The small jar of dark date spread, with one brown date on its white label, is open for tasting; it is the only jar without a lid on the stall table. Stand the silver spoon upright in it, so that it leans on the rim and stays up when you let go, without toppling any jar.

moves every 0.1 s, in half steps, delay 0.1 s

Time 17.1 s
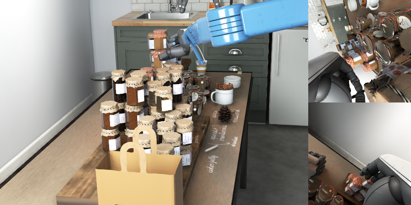C519 R549564771499600500403499522136t521485675i530648677m506649678r482650673l460647646e665564801 L504612732415543529461483410000t525446654i527425657m509438596r486441585l469443577e554552581

hold
L503498499m500500499r500499499l500500499
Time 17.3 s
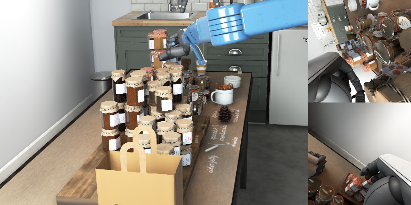C519 R549564770499600500403499522136t521485675i530648677m506649678r482650673l460647646e665564801 L504612732415544529461483410000t525446654i527425657m509438597r486442586l470443578e554552581

Lm500499497r500499498l500500498
Lr500499498
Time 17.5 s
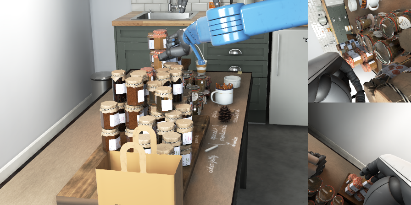C519 R549564771499600500403499522136t521485675i530648677m506649678r482650673l460647646e665564801 L504612732415544529460483410000t525446654i527425657m509438597r486441586l470443578e554552581

Lr500500498
hold
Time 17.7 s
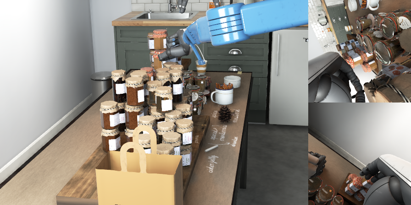C519 R549564771499600500403499522136t521485675i530648677m506649678r482650673l460647646e665564801 L504612732415544529460483410000t525446654i527425657m509437595r486441585l469443576e554552581

hold
hold
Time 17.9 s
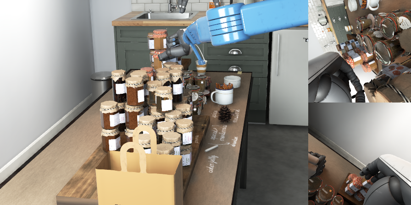C519 R549564771499600500403499523136t521485675i530648677m506649678r482650673l460647646e665564801 L504612732415544529460483410000t525446654i527425657m509437594r486441584l469443576e554552581

hold
hold
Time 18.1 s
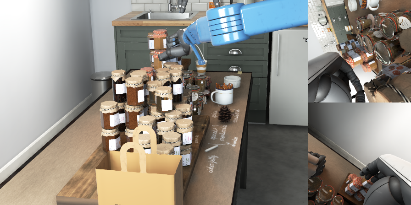C519 R549564771499600500403499522136t521485675i530648677m506649678r482650673l460647646e665564801 L504612732415544529460483410000t525446654i527425657m509437594r486441584l469443576e554552581

hold
hold
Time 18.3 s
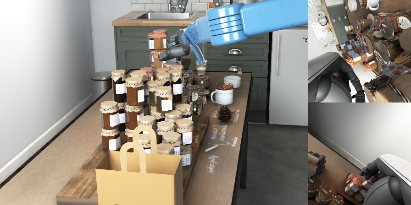C519 R549564771499600500403499522136t521485675i530648677m506649678r482650673l460647646e665564801 L504612732415544529460483410000t525446654i527425657m509437594r486441584l469443576e554552581

hold
hold
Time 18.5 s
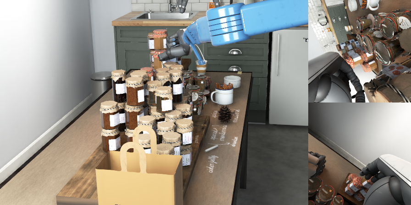C519 R549564771499600500403499522136t521485675i530648677m506649678r482650673l460647646e665564801 L504612732415544529460483410000t525446654i527425657m509437594r486441584l469443576e554552581

hold
hold
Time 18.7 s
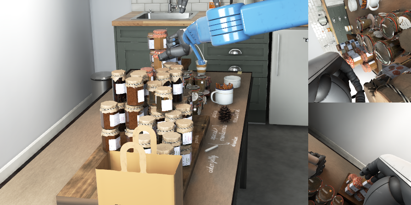C519 R549564771499600500403499522136t521485675i530648677m506649678r482650673l460647646e665564801 L504612732415544529460483410000t525446654i527425657m509437594r486441584l469443576e554552581

hold
hold
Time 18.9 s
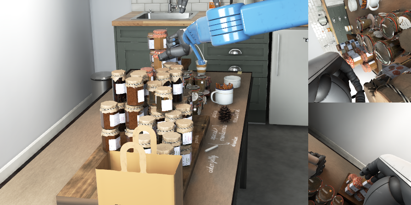C519 R549564771499600500403499522136t521485675i530648677m506649678r482650673l460647646e665564801 L504612732415544529460483410000t525446654i527425657m509437594r486441584l469443576e554552581

hold
hold
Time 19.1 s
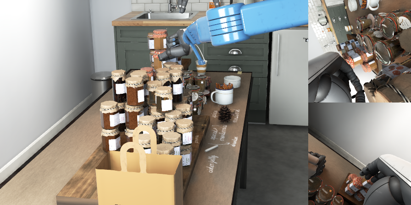C519 R549564771499600500403499522136t521485675i530648677m506649678r482650673l460647646e665564801 L504612732415544529460483410000t525446654i527425657m509437594r486441584l469443576e554552581

hold
hold
